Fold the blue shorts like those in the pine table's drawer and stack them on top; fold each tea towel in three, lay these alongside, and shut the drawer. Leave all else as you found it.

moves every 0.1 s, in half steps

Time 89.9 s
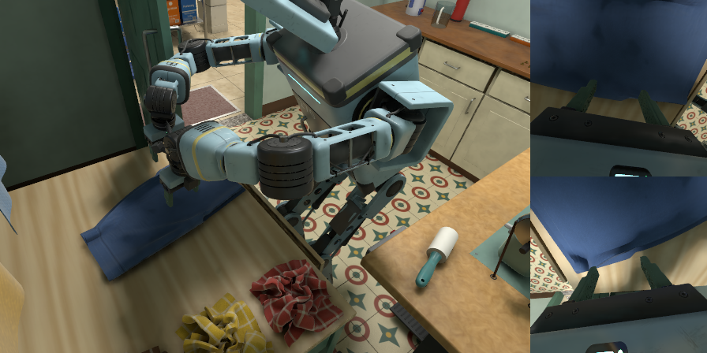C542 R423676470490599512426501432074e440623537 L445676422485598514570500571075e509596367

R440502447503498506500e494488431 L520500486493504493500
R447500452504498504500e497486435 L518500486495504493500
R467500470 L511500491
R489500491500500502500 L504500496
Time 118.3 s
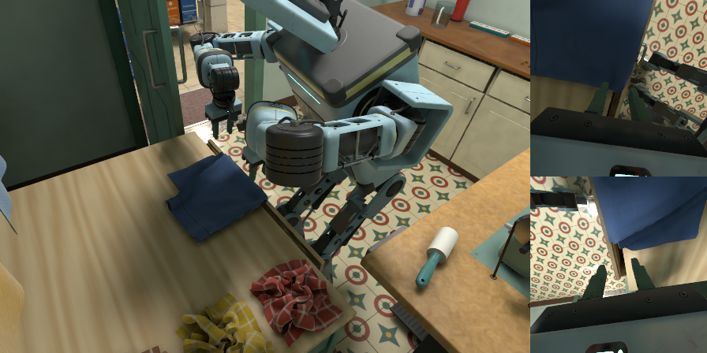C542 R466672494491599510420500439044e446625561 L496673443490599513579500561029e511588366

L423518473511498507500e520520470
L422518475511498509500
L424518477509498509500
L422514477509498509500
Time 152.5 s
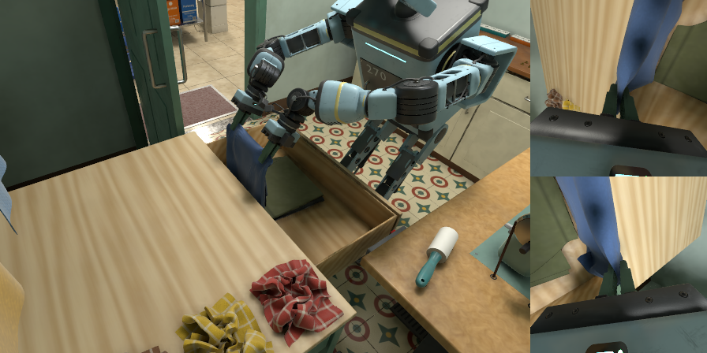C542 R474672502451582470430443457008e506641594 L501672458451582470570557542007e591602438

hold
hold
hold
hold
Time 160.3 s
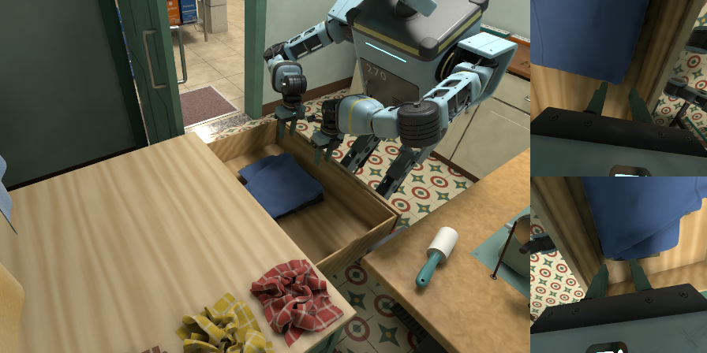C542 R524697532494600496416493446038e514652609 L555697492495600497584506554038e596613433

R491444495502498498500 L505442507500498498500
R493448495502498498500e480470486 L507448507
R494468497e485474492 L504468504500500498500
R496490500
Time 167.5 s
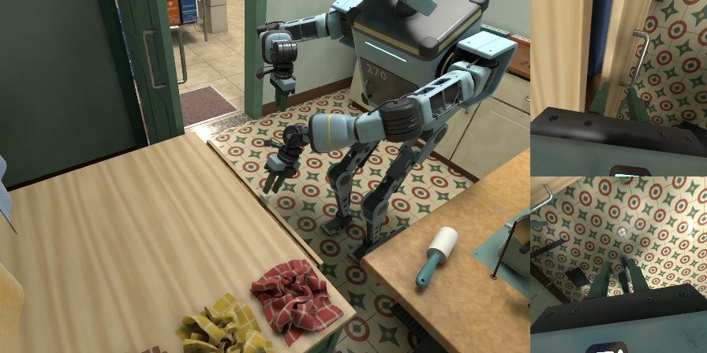C542 R517671538500600500461500592033e505631612 L509705459467591477575540553033e588617442

R532506488500532500500e496498483 L515472508503502494500
R532504488500532500500e498506482 L513468508503502492500
R531506490500534500500 L515472508505500493500
R532506488500534500500 L513470508505500493500
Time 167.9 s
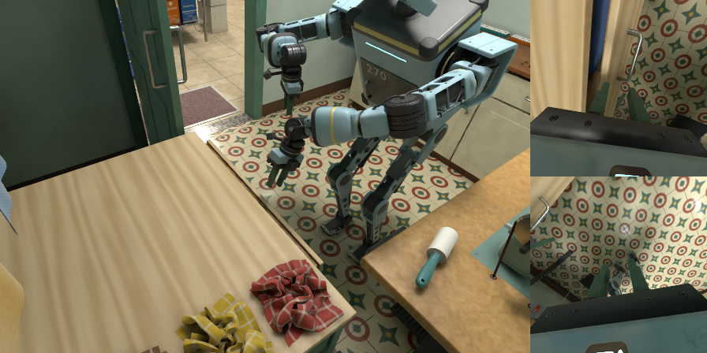C542 R524672535499600500485500599033e504632608 L512698460471594480577535553033e590613440

R532506488500534500500e498502480 L513470506505500493500e503476492
R532506488498532498500e494492481 L515472508505500493500e505474494
R532506488498532500500e496496479 L515472508505500493500
R530506485500532500500 L515472506505498494500
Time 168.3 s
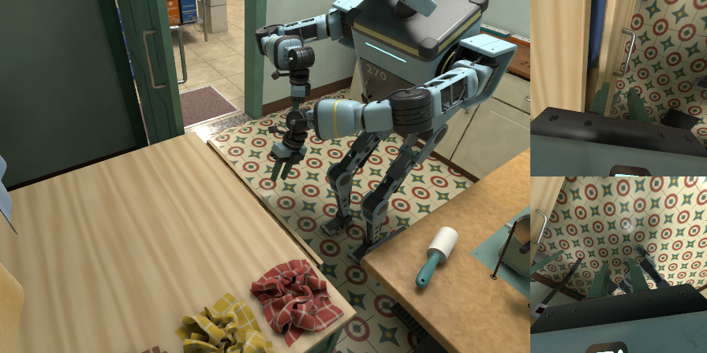C542 R531674533499600499509501600033e504632604 L515692462476596483579529554033e591608439

R527504475498532496500 L513466491504486496500
R526504465497530494500 L514464480506474497500
R525504459495528493500 L513462473508470497500
R525504457495526493500 L513464471508470497500
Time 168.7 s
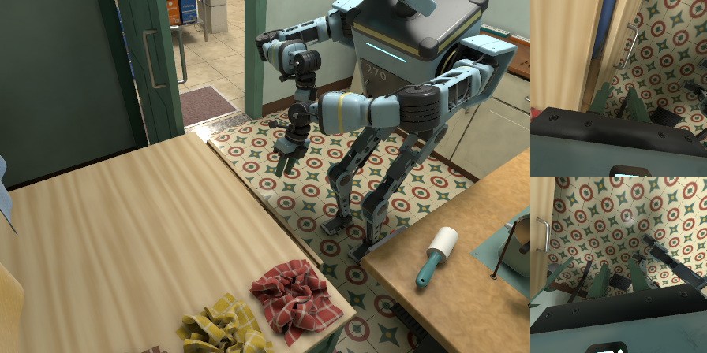C542 R536675526503600497531502595033e504636596 L518685459481597484570525567033e594604436

R523504458493526495500 L513462471506468499500
R523504458493526495500 L513462471506468499500
R525504459495528493500 L513462473508468499500
R523502456495528493500 L513462473508468497500e513478489
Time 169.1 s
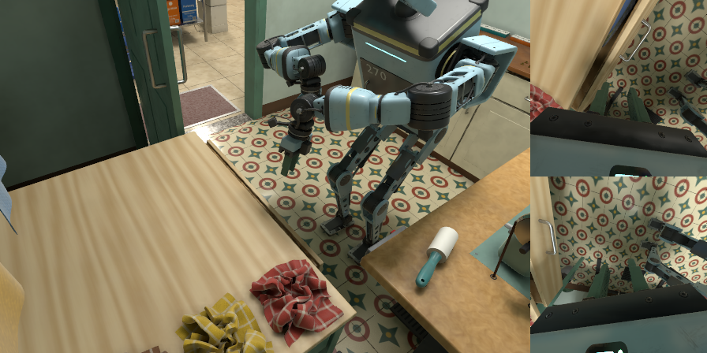C542 R542676517506600492550504587033e506640589 L521677453485598486553520583033e597601432

R523504456495528493500 L515464474506468497500e513474491
R523504458495526493500 L513464473506468499500
R525504459493526495500 L513464473506468499500
R525504457493528495500e512512467 L513462473508470497500
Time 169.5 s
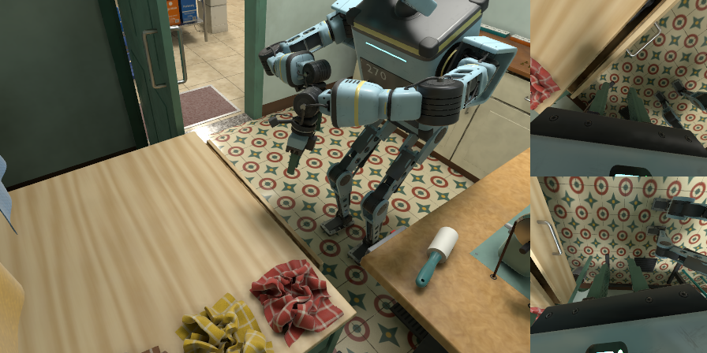C542 R547676508508599486566505575033e509643582 L524669447490599487532515594033e600596430

R523504456495528493500e516516468 L513460473508470497500
R523502456495526493500e538552464 L515462474506468499500
R523502456493526495500e573594460 L515464474506468499500
R523504458493528495500e594606456 L513464473506470497500
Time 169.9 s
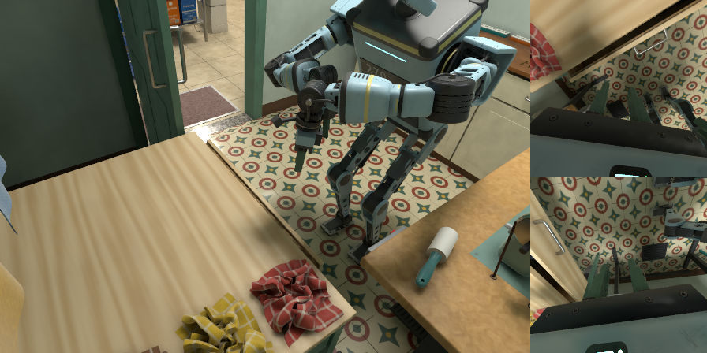C542 R552677499509598480580505560033e518654574 L527661442494599491509510599033e604593427

R521504458494528495500e598588457 L511462473506470497500
R521504458494528495500e596568457 L513462475508468497500
R521504456494528495500e593554458 L513460473508468499500
R521506456493526493500e587542462 L515464474506468499500
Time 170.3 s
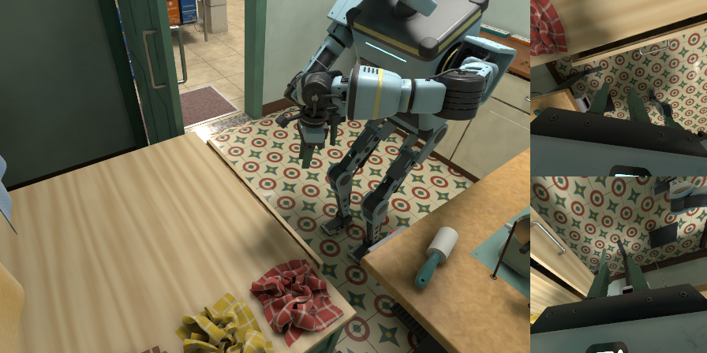C542 R556678491509596475590503544033e538670565 L529653437497600495489505599033e607590426

R519506458493524495500e576530469 L513464473506468499500
R511504475496516498500e546516481 L511464477506472499500
L508478487504482498500
hold
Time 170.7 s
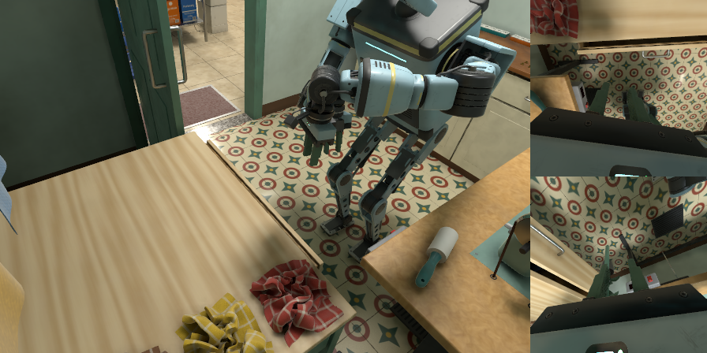C542 R559679484508595471595501530033e549674560 L532646431498600499467500594033e610587425

L500500500
hold
hold
B505501502
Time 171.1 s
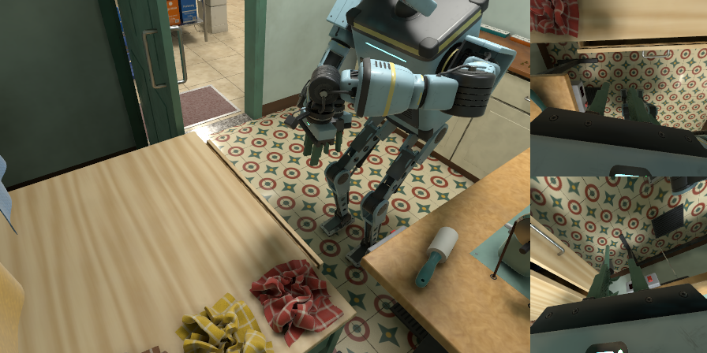C542 R559679484508595471595501530033e549674560 L532646431499600499466500594033e610587425

B514503504
B525506507
B535509510
R496502496 B543511513
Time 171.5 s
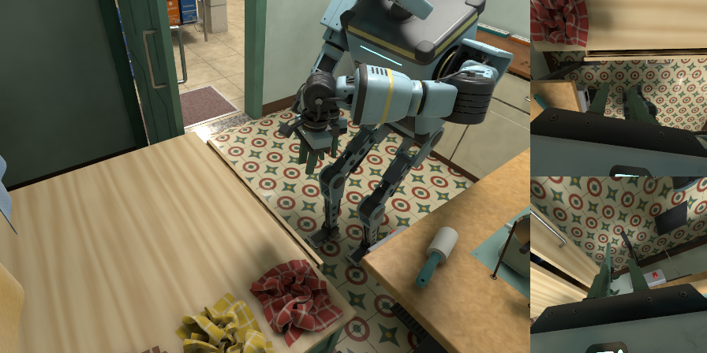C542 R553679473509595471594501533033e542674552 L527645420499600499464501593033e606587417

B550513515
B557514517
B562516519
B565517520
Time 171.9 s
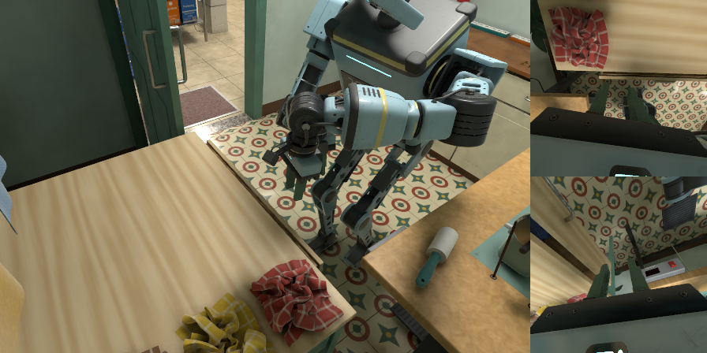C542 R541679450510595471593501538033e527674529 L518646395499600499459501591033e597587398

B566517520
B566517520
B564517519
B562516519
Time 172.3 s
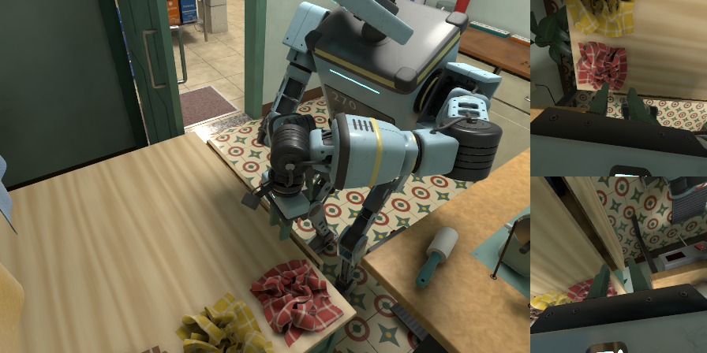C542 R528679422512595472590501543033e510674500 L509646366499600499454501589033e587587374

B557514517
B551513515
B543511513
B535509511
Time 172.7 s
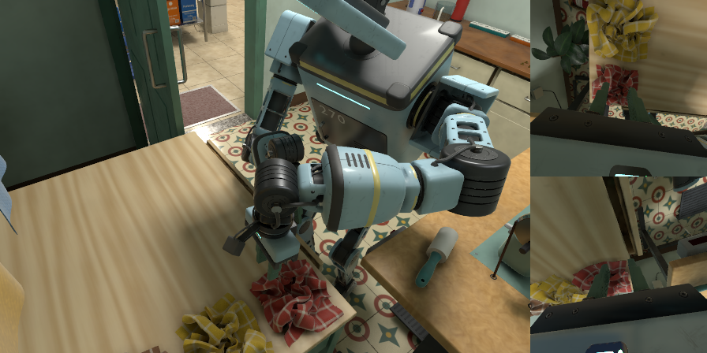C542 R520679401513595473588501547033e497674477 L503646344499600499450500587033e581587354

L502498502 B526506508
B515504505
hold
hold
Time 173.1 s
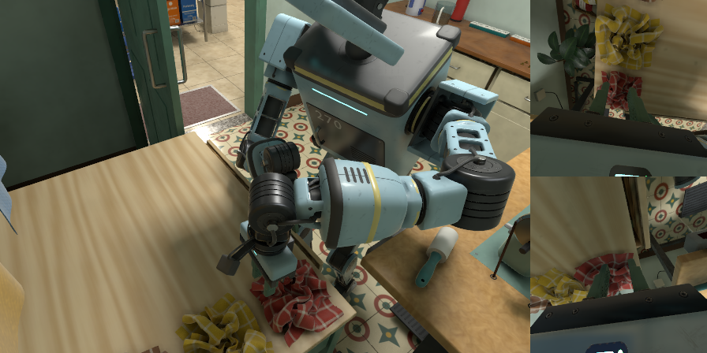C542 R518679395514595473588501548033e493674469 L502646338499600499449500586033e579587347

hold
hold
hold
hold
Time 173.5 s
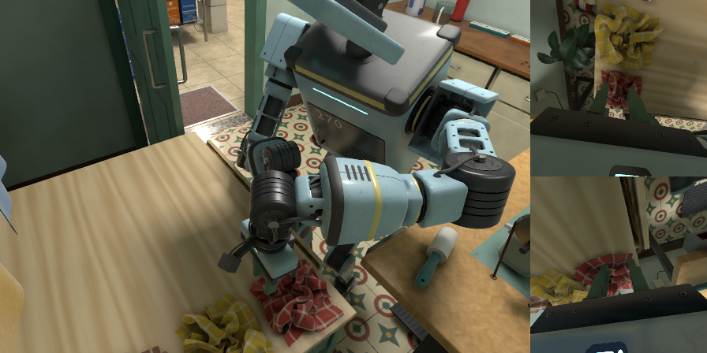C542 R518679396514595473588501548033e494674469 L502646339499600499449501586033e579587348

hold
R502502498
R510514485506502503500
R519528472510506503500e531496475
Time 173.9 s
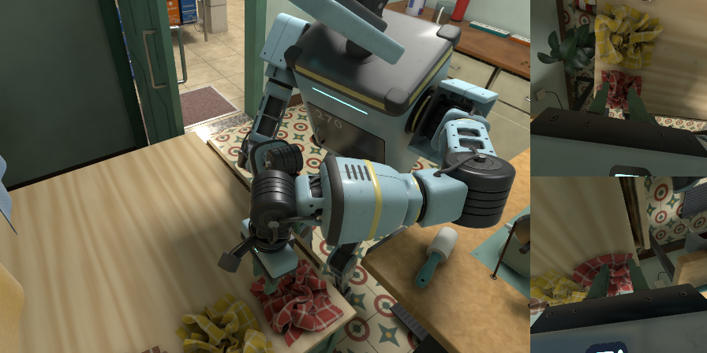C542 R520681394512596475588501547033e494674468 L502646339499600499449501586033e579587348

R524534467511508505500e542496471
R524536469513506506500e542494471
R524534467513506506500e538488470
R522534468511506505500e535488474
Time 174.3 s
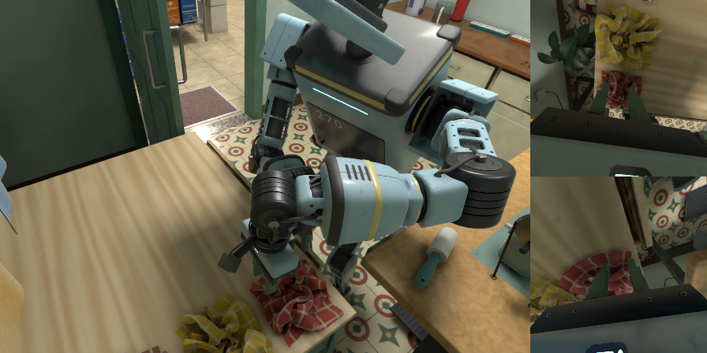C542 R525689387508598484590500543033e503672461 L502646339499600499449501586033e579587348

R514530480
R505524493502502500500
R500520500500502500500
R498520500
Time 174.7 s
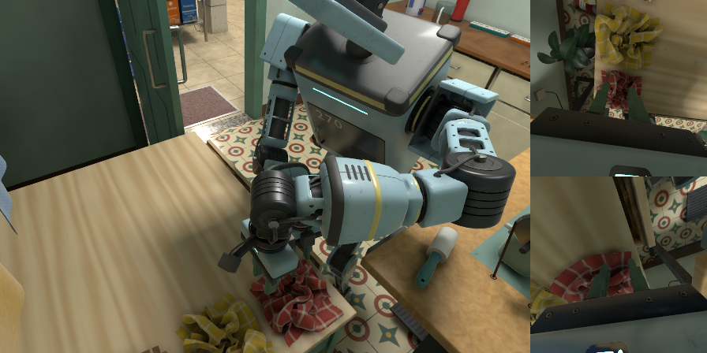C542 R526694385506599486591500541033e506672460 L502646339499600499449501586033e579587348

R500522500
R500520502
R500512502
R500504500
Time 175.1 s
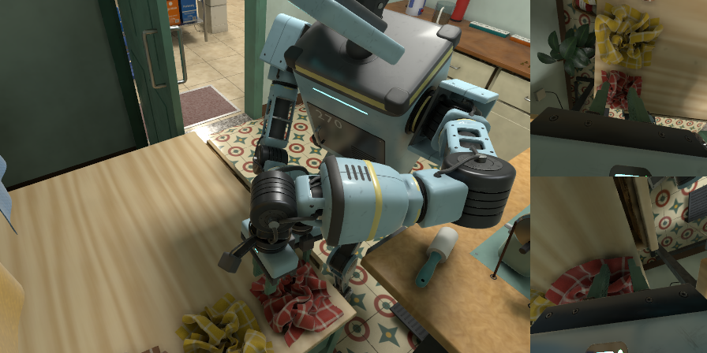C542 R526697385506599486591500541033e506673462 L502646339499600499449501586033e579587348

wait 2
R500500500
R500502500
R500504500
R500506500
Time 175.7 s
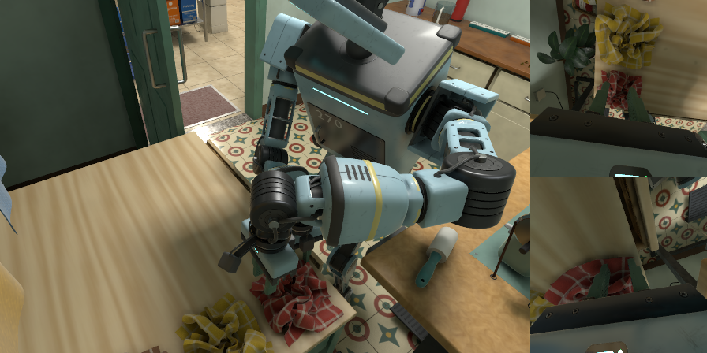C542 R526698385506599486591500541033e506673462 L502646339499600499449501586033e579587348

R500506500
R500506500
R500506500
R500506500
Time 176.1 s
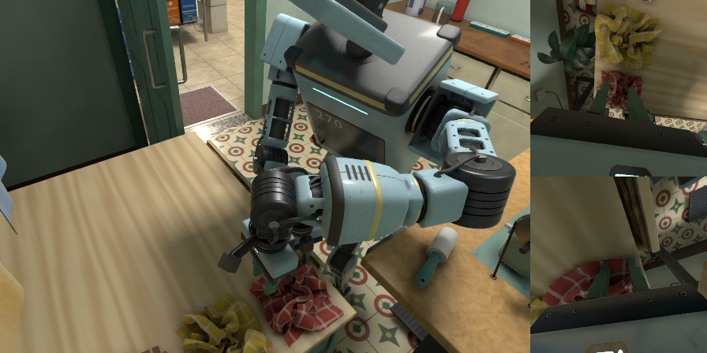C542 R526699385506599486591500541033e506673462 L502646339499600499449501586033e579587348

R500506500
R500508500
R500506500
hold
R500506500500500500493
R498506500
R496506500500500500496
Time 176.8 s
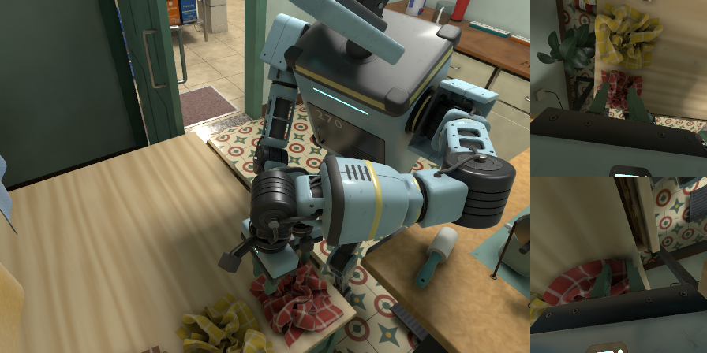C542 R526699385506599485591500541026e507674462 L502646339499600499449501586033e579587348

R496504498
R494506497500500500495
hold
R494504499502500500495
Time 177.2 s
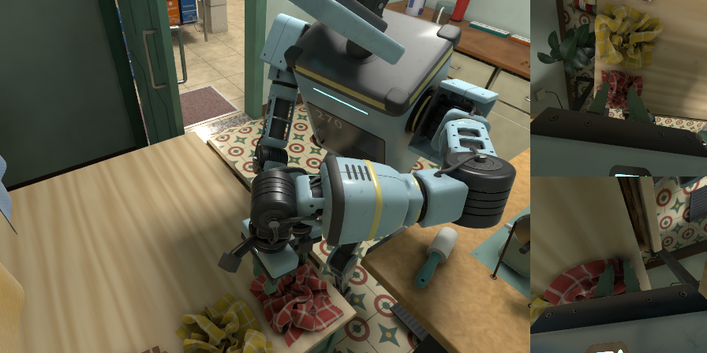C542 R525699385506599485591500542017e506673462 L502646339499600499449501586033e579587348

R494504499
R496506498500500500497
R496506498
R494506499500500500497
